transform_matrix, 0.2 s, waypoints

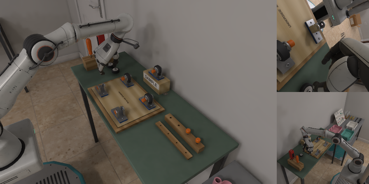R 664 209 73, 14 43 -89, -97 -14 -21, 40, tips 21 24 176, 21 109 178, 8 62 105, -14 57 94, -30 55 85. Base. Camera 321 -718 665, 39 68 -62, 85 -52 -3
matrix: 0.215 -0.967 0.137 0.664 -0.892 -0.138 0.431 0.209 -0.397 -0.215 -0.892 0.073; gripper: 0.040; thumb: 0.021 0.024 0.176; index: 0.021 0.109 0.178; middle: 0.008 0.062 0.105; ring: -0.014 0.057 0.094; little: -0.030 0.055 0.085
base: 0.000 0.000 0.000

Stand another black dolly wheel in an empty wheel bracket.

matrix: 0.026 -0.985 0.172 0.683 -0.841 0.071 0.536 0.223 -0.540 -0.158 -0.827 0.070; ring: -0.014 0.057 0.093; little: -0.030 0.055 0.084
